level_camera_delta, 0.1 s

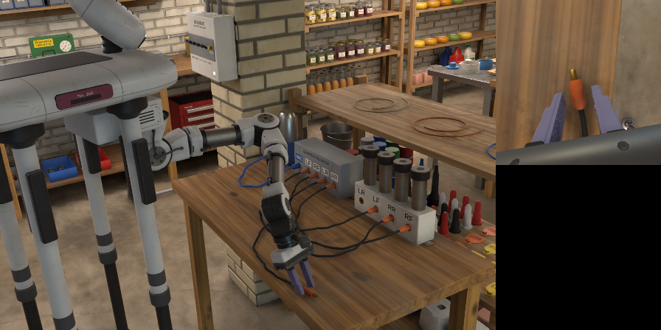R 97 836 1184, 29 92 -28, -71 1 -71, 33. Base. Camera 858, -2 38 93, 100 6 0

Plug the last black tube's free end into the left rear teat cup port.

R504508497500500500500 B500500500
